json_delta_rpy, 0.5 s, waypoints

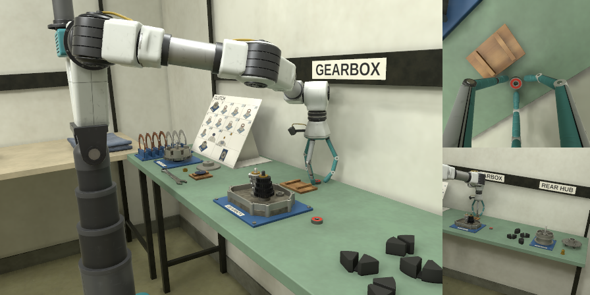R 690 -208 14, 0 0 -100, 91 42 0, 41, tips 0 -27 200, 23 14 200, -23 14 200. Base. Camera -118 -1145 416, 43 88 -22, 89 -45 -6

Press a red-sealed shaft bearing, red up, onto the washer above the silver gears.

{"arm": {"position": {"x": 0.0, "y": 0.1, "z": -1.5}, "rotation": {"roll": -0.1, "pitch": -0.1, "yaw": 0.0}, "grip": 0.17, "thumb": {"thumb_x": 0.0, "thumb_y": 7.4, "thumb_z": 0.0}, "index": {"index_x": -4.0, "index_y": -3.0, "index_z": 0.0}, "middle": {"middle_x": 6.2, "middle_y": -3.7, "middle_z": 0.0}}, "base": {"forward": 0.0, "left": 0.1, "turn_left": 0.0}}
